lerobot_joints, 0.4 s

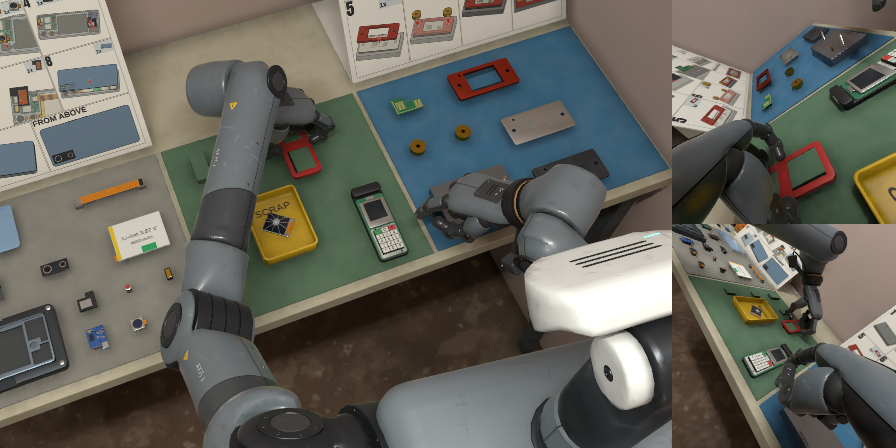R joints -2 28 -32 140 18 -83 12, 420 -92 75, 1 1 -100, 82 57 1, 0, tips 35 77 94, 30 110 121, 6 40 65, -13 38 59. L joints 43 19 -22 66 61 -75 -51, 662 96 9, 1 0 -100, -29 96 0, 26, tips 17 -17 107, 27 -75 109, 6 -44 71, -13 -40 63. Torso joints 690. Base. Camera -57 234 1087, 46 -14 -88, -24 -97 2
{"right_j1.pos": -2.4, "right_j2.pos": 28.0, "right_j3.pos": -31.5, "right_j4.pos": 139.5, "right_j5.pos": 17.5, "right_j6.pos": -82.5, "right_j7.pos": 11.8, "right_grip.pos": 0, "right_thumb_x.pos": 35.5, "right_thumb_y.pos": 77.1, "right_thumb_z.pos": 94.3, "right_index_x.pos": 29.5, "right_index_y.pos": 110.2, "right_index_z.pos": 121.0, "right_middle_x.pos": 5.6, "right_middle_y.pos": 40.2, "right_middle_z.pos": 64.5, "right_ring_x.pos": -13.0, "right_ring_y.pos": 37.8, "right_ring_z.pos": 59.4, "left_j1.pos": 43.1, "left_j2.pos": 18.6, "left_j3.pos": -21.8, "left_j4.pos": 65.9, "left_j5.pos": 60.8, "left_j6.pos": -75.0, "left_j7.pos": -51.1, "left_grip.pos": 27, "left_thumb_x.pos": 17.2, "left_thumb_y.pos": -17.3, "left_thumb_z.pos": 107.4, "left_index_x.pos": 26.6, "left_index_y.pos": -75.3, "left_index_z.pos": 108.7, "left_middle_x.pos": 5.6, "left_middle_y.pos": -43.7, "left_middle_z.pos": 71.1, "left_ring_x.pos": -13.2, "left_ring_y.pos": -40.5, "left_ring_z.pos": 63.0, "t1.pos": 689.8, "forward.pos": 0.0, "left.pos": 0.0, "turn_left.pos": 0.0}

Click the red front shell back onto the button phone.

{"right_j1.pos": -2.4, "right_j2.pos": 28.1, "right_j3.pos": -31.5, "right_j4.pos": 139.6, "right_j5.pos": 17.5, "right_j6.pos": -82.5, "right_j7.pos": 11.8, "right_grip.pos": 0, "right_thumb_x.pos": 35.4, "right_thumb_y.pos": 77.1, "right_thumb_z.pos": 94.2, "right_index_x.pos": 29.1, "right_index_y.pos": 110.2, "right_index_z.pos": 121.0, "right_middle_x.pos": 5.6, "right_middle_y.pos": 40.4, "right_middle_z.pos": 64.1, "right_ring_x.pos": -12.8, "right_ring_y.pos": 37.9, "right_ring_z.pos": 59.3, "left_j1.pos": 43.0, "left_j2.pos": 19.1, "left_j3.pos": -21.5, "left_j4.pos": 68.1, "left_j5.pos": 60.6, "left_j6.pos": -76.4, "left_j7.pos": -49.5, "left_grip.pos": 11, "left_thumb_x.pos": 17.6, "left_thumb_y.pos": -21.8, "left_thumb_z.pos": 107.0, "left_index_x.pos": 26.6, "left_index_y.pos": -71.4, "left_index_z.pos": 107.9, "left_middle_x.pos": 5.6, "left_middle_y.pos": -43.7, "left_middle_z.pos": 68.9, "left_ring_x.pos": -13.2, "left_ring_y.pos": -41.0, "left_ring_z.pos": 60.8, "t1.pos": 689.7, "forward.pos": 0.2, "left.pos": 0.0, "turn_left.pos": 0.0}
